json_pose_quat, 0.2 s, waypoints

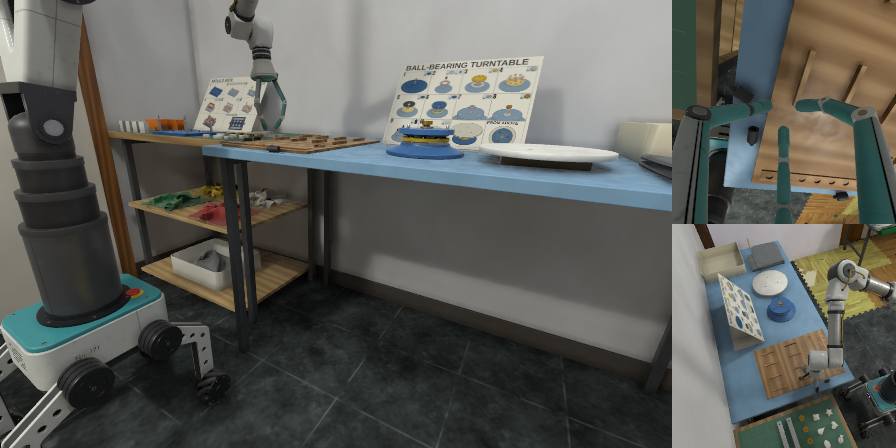R 569 -136 835, -5 -12 -99, -25 -96 12, 32, tips 0 -23 199, 20 11 199, -19 11 199. Base. Camera -275 -918 879, 81 49 -33, 52 -85 2
{"arm": {"position": [0.569, -0.136, 0.835], "rotation": [0.061, 0.990, -0.130, -0.016], "gripper": 0.032, "thumb": [0.000, -0.023, 0.199], "index": [0.020, 0.011, 0.199], "middle": [-0.019, 0.011, 0.199]}, "base": [0.000, 0.000, 0.000]}

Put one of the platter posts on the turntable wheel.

{"arm": {"position": [0.572, -0.094, 0.834], "rotation": [0.066, 0.980, -0.186, -0.012], "gripper": 0.033, "index": [0.020, 0.012, 0.199], "middle": [-0.020, 0.011, 0.199]}, "base": [0.000, 0.000, -0.001]}
